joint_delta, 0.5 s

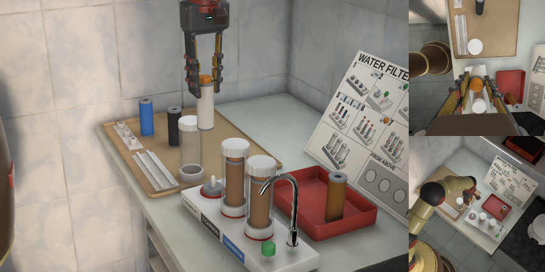R joints -12 23 34 85 1 38 -88, 607 123 1073, 0 1 -100, 99 16 0, 35. Torso joints 426. Base. Camera 329 -956 1471, 22 88 -42, 97 -25 -1

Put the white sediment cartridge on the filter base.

R548548531489492432457466 B500500500
